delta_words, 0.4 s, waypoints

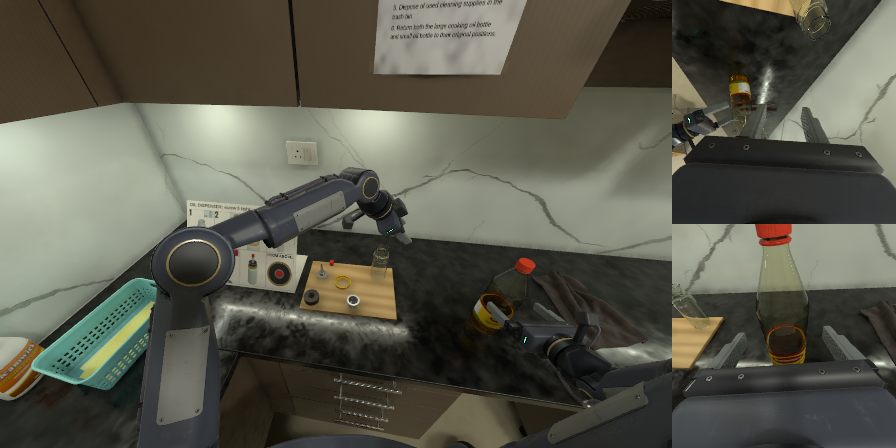R 463 519 337, 3 34 94, 100 0 -3, 110. L 183 376 479, 62 74 26, -8 -26 96, 50. Base. Camera 679, 0 59 81, 100 0 0

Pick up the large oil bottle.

R right 2 down 41 away 59 tipaway 0 L right 0 B500500500
